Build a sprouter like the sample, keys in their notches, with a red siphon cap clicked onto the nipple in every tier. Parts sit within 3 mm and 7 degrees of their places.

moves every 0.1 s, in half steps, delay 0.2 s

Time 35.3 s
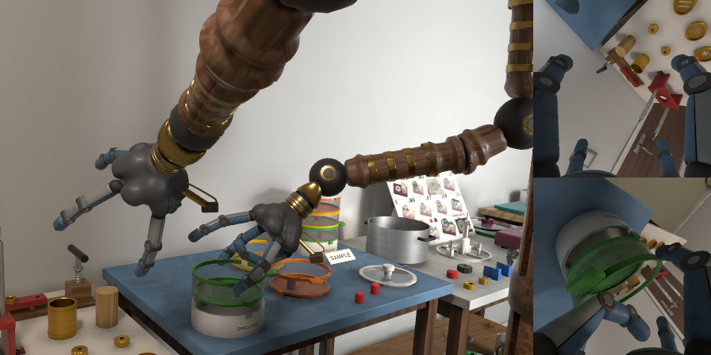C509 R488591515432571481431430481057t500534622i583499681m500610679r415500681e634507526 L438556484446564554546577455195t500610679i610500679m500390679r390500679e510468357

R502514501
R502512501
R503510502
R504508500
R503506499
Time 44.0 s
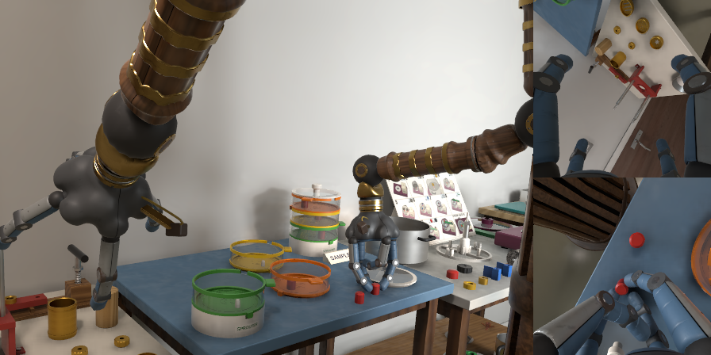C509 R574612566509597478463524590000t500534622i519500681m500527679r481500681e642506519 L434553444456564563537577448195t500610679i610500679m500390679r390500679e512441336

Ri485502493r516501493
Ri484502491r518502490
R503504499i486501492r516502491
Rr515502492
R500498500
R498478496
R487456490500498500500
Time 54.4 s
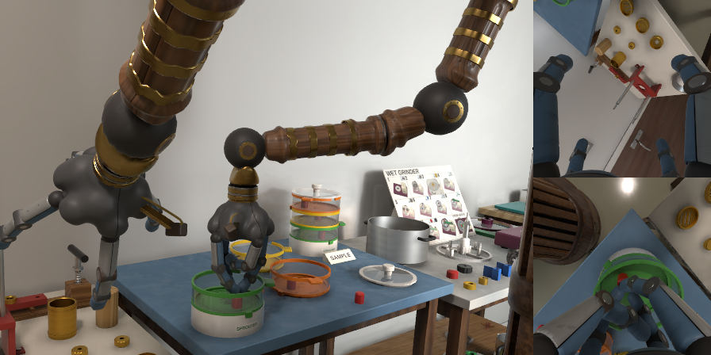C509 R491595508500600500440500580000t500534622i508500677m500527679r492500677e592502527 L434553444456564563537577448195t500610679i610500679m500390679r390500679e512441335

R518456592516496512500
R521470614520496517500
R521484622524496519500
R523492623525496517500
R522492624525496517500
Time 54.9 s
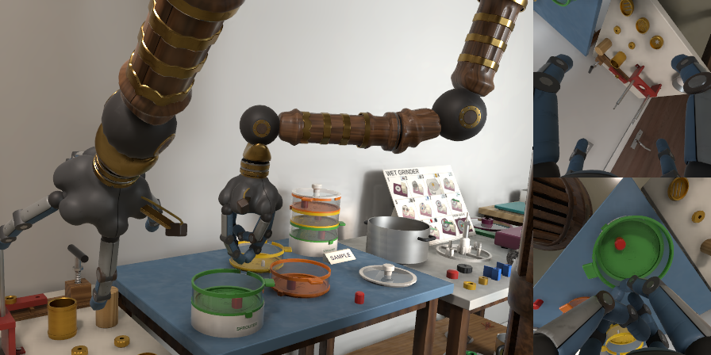C509 R494584529489599512439484577000t500534622i508500677m500527679r492500677e607505528 L434553444456564563537577448195t500610679i610500679m500390679r390500679e513441335

R522490624524494519500
R523490625526496520500
R523492625526496520500
R522492624524496521500
R521490626523496520500
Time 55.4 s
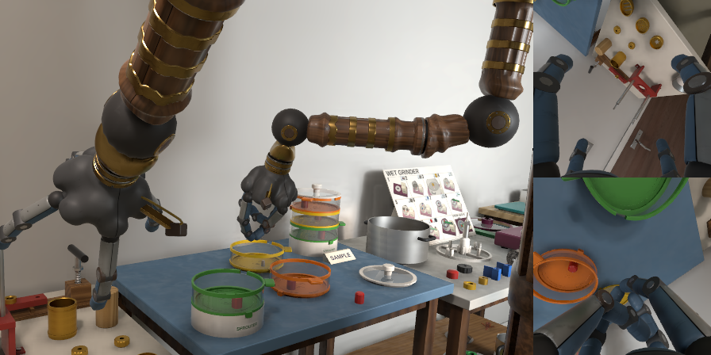C509 R498581563473591531441458569000t500534622i508500677m500527679r492500677e622507526 L434553444456564563537577448195t500610679i610500679m500390679r390500679e512441335

R523490625523496520500
R521492617523496520500
R520494604519496518500
R516494579515496514500
R513496549511498509500
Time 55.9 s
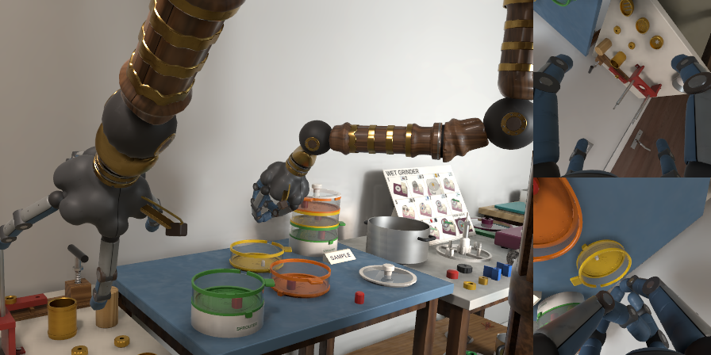C509 R503578596456577546447436556000t500534622i508500677m500527679r492500677e629507524 L434553444456564563537577448195t500610679i610500679m500390679r390500679e512441336

R507498523
hold
hold
hold
Ri509500501m500509499r491500501
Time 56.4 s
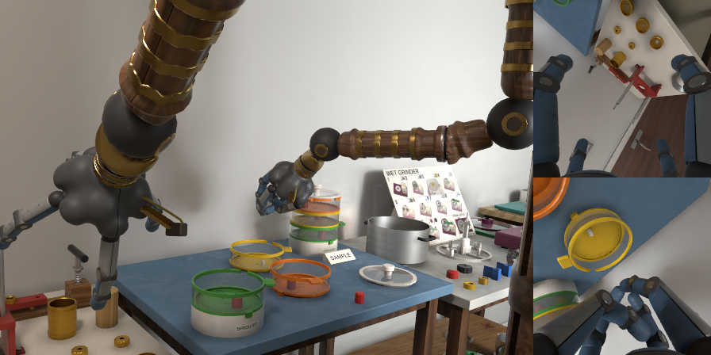C509 R504577605452572550450430552000t500534622i508500677m500527679r492500677e630507524 L434553444456564563537577448195t500610679i610500679m500390679r390500679e512441335

hold
Ri509500501m500521506r491500501
Ri518500507m500521506r482500507
Ri519500507m500521504r481500507
Ri519500506m500522503r481500506
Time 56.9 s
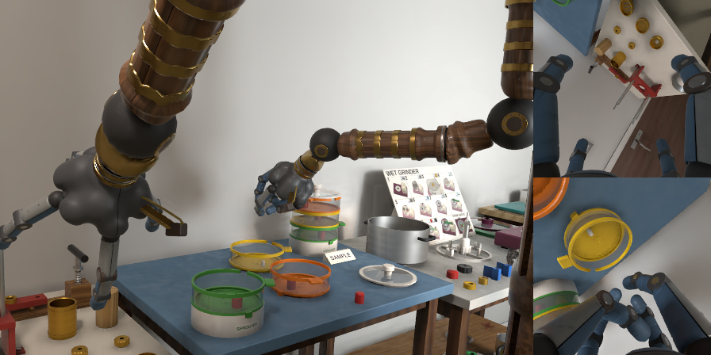C509 R504578605452572550450430551000t500534622i517500678m500543682r483500678e630507524 L434553444456564563537577448195t500610679i610500679m500390679r390500679e512441335

Ri516500503m500522501r484500503
Ri516500502m500522500r484500502
Ri516500502m500522499r484500502
Ri516500501m500522497r484500501
Ri516500501m500522496r484500501
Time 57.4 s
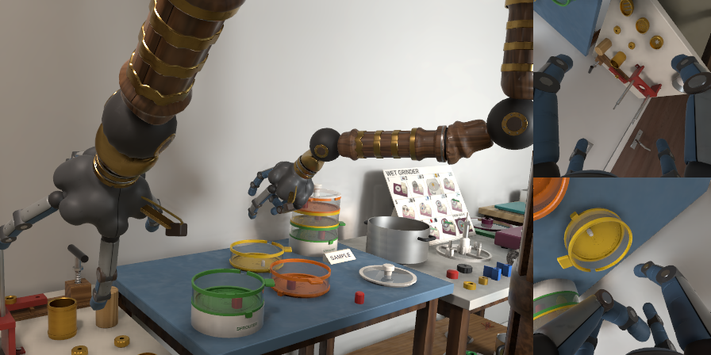C509 R504578605452572550450430551023t500534622i546500686m500577685r455500686e630507524 L434553444456564563537577448195t500610679i610500679m500390679r390500679e512441335

Ri515500500m500520495r485500500
R502502501i515500499m500515496r485500499
R500516504i514500498m500509497r486500498
R498536508i514500498r486500498
R494558510i514500497r485500497
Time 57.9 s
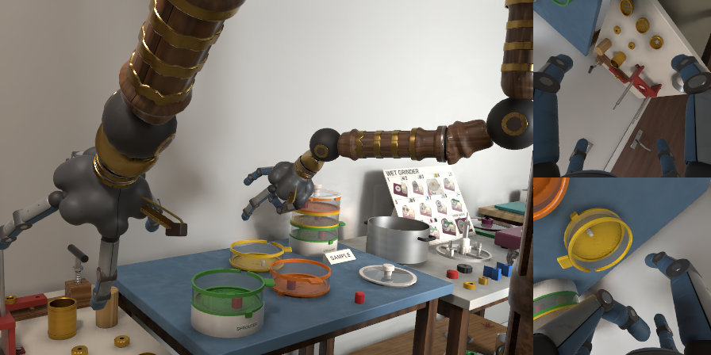C509 R504578605452571550450430551053t500534622i569500686m500607680r431500686e629507525 L434553444456564563537577448195t500610679i610500679m500390679r390500679e512441335

R490570513501500503500i515500497r485500497
R489576514i515500496r485500496
R490574513t500500499i515500496r485500496
R496558507
R502540501i506500498r494500498
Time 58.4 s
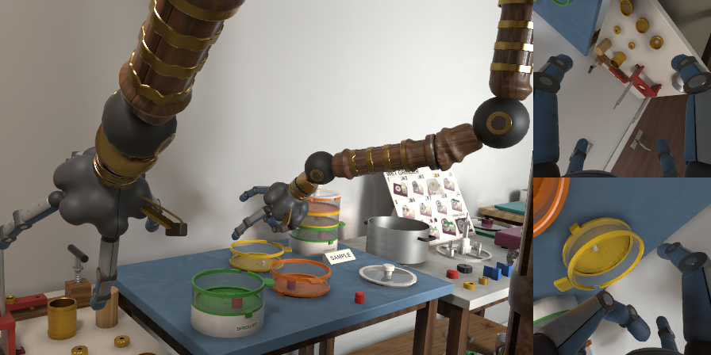C509 R501596609451571551451429551056t500534622i591500682m500610679r409500682e620507529 L434553444456564563537577448195t500610679i610500679m500390679r390500679e512441336

R504526500
R504518500
Rt500500499
hold
Rt500500501
